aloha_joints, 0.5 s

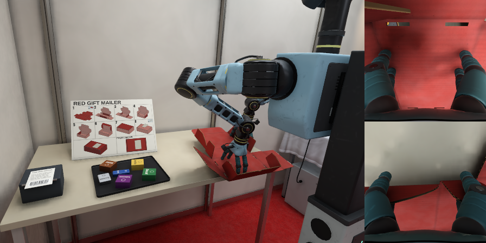R joints 94 27 -127 91 -94 47 68, 507 -118 843, 16 7 -98, -99 4 -16, 112, tips 19 -65 132, 19 66 130, -19 66 131, -19 -66 131. L joints 85 21 -128 118 -129 62 111, 331 63 802, 20 -1 -98, 98 -3 20, 112, tips 18 66 131, 19 -66 132, -19 -65 131, -19 66 131. Torso joints 741. Base. Camera -376 666 1273, 87 -40 -28, -41 -91 4
[1.478, 0.369, -2.232, 2.060, -2.252, 1.083, 1.930, 1.00, 0.018, 0.066, 0.131, 0.019, -0.066, 0.132, -0.019, -0.065, 0.131, -0.019, 0.066, 0.131, 1.646, 0.469, -2.211, 1.582, -1.642, 0.827, 1.191, 1.00, 0.019, -0.065, 0.132, 0.019, 0.066, 0.130, -0.019, 0.066, 0.131, -0.019, -0.066, 0.131, 0.741, 0.000, 0.000, 0.000]

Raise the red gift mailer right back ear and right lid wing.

[1.458, 0.368, -2.199, 1.907, -1.972, 0.994, 1.671, 0.90, 0.018, 0.065, 0.132, 0.019, -0.062, 0.132, -0.019, -0.064, 0.132, -0.019, 0.064, 0.131, 1.539, 0.408, -2.128, 1.350, -1.436, 0.949, 0.944, 1.00, 0.018, -0.066, 0.131, 0.019, 0.067, 0.131, -0.019, 0.067, 0.131, -0.019, -0.066, 0.131, 0.740, 0.000, 0.000, 0.000]
